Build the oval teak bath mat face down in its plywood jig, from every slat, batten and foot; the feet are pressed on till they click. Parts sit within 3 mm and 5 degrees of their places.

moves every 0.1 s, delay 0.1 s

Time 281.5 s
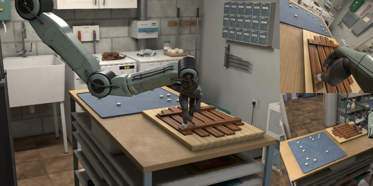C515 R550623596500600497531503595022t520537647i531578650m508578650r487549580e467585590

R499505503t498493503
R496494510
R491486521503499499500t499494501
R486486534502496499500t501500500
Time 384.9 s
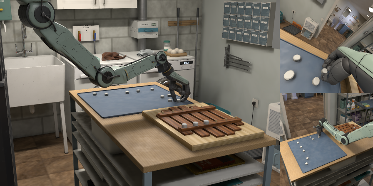C515 R555637715500600500598500521017t520537649i530574650m509573650r487549580e458591653

Rt500502499i500499499m500498499
Rt500506498i500498499m499498498r500500499
Rt501510496i499497498m499497497r500500496
R500498500t501512497i499495499m499495498
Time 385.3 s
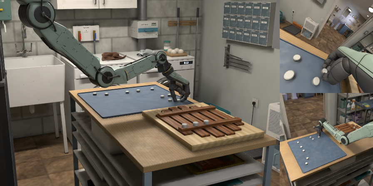C515 R555637715500600500598500521015t520538649i531572650m508571650r487549579e458591653

R500489499i499495498m500495498r500500496
R501477497r500500497
R503466488r500500497
R506462477r500500497
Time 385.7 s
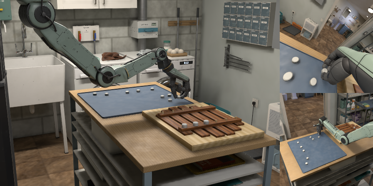C515 R555630714500600500598500521013t520539649i531572650m508571650r487549574e458591653

R510470463r500501497
R513482453
R514492448t500510497r500501497
R515497447
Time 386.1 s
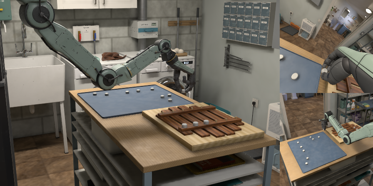C515 R560619696501600500598499521013t520539649i531572650m508571650r487550571e461592646

R514500447r500501497
R514500447
R515500447
R514500447
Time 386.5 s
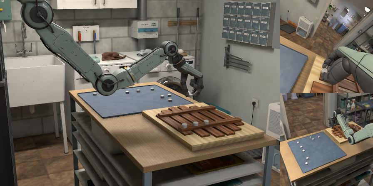C515 R566618672500600500598500521013t520539648i531572650m508571650r487551568e463595635

R514500447
R514500447
R514500447
R515500447
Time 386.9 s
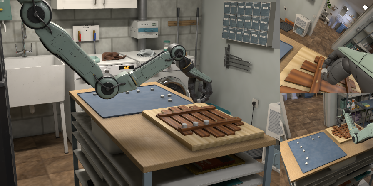C515 R572619648500600500598500521013t520539648i531572650m508571650r487551568e465596624

R515500447
R514500447
R514500447
R513501449
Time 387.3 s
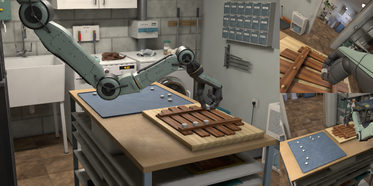C515 R578619624500600500598500521013t520539648i531572650m508571650r487551568e469594613

R511503456
R509505467
R505508483
R501507496
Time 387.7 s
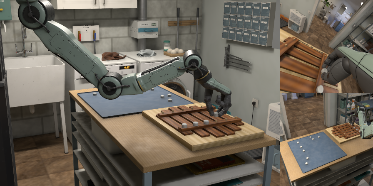C515 R583621606500600500598500521013t520539648i531572650m508571650r487551568e473590603

R499504501
hold
R500500500
hold
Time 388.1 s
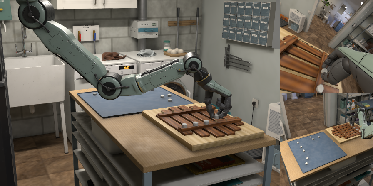C515 R583622606500600500598500521013t520539648i531572650m508571650r487551568e472591603

hold
R500502500
R500505500
R500506500
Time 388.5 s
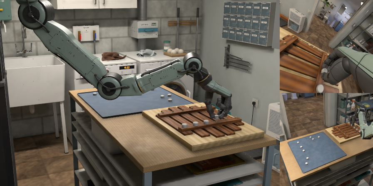C515 R583623606500600500598500521013t520539648i531572650m508571650r487551568e472591603

R500506500
R500506500
R500506500
hold
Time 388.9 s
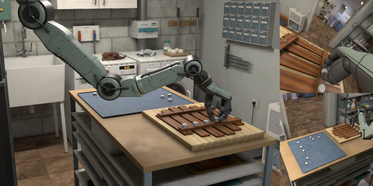C515 R583626606500600500598500521013t520539648i531572650m508571650r487551568e472591603

hold
hold
Rt500507498i499496499m500497499r500501500
Rt500502500i500499500m500499500r500501500
Rt500499500i500501500m500501500r500499500
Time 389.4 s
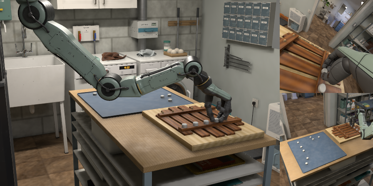C515 R583626606500600500598500521014t520539648i531572650m508571650r487551568e472591603

Rr500499500
Rt500499500i500501500m500501500
Ri500501500m500501500
Rt500497500i500504500m500504500
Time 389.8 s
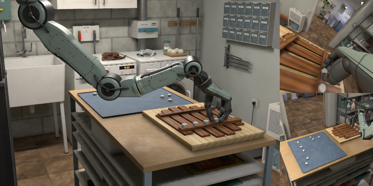C515 R583626606500600500598500521017t519537649i531573650m508573650r487550568e472591603

Rt500496500i500504500m500504500
Rt500497500m500504500r500500501
Rt500499500r500499506
R500498500r500498509
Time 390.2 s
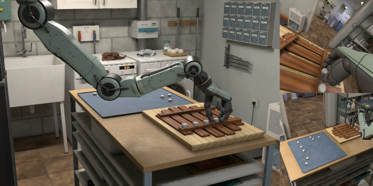C515 R583626606500600500598500521024t519534649i531577650m508577650r487550568e472591603

R500489500r500498508
R502483501i500501500r500499506
R513489502
R522497503
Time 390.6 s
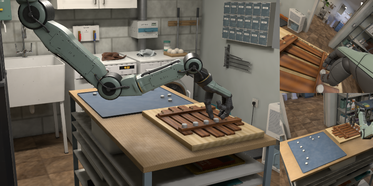C515 R583622606500600500598500521025t519534649i531578650m508578650r487548577e473590603

R516503502
R505508500r500500501
R499512500
R498516500
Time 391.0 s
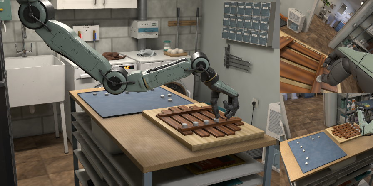C515 R590623607500600500598500521026t519533649i531578650m508578650r487548579e478585603

R499522500
R500526500
R500527500
hold
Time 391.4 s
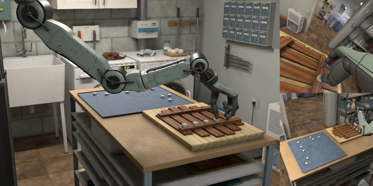C515 R589623607501600500598499521025t519535648i531578650m508578650r487548580e478584603

hold
R500516500
R499506502
R496494511t500498502
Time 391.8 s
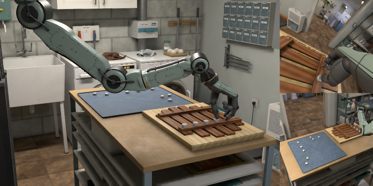C515 R589623607499600500598501521024t519535648i531578650m508578650r487548580e478584603

R489485522
R483485535t501500500
R479494545
R479500549
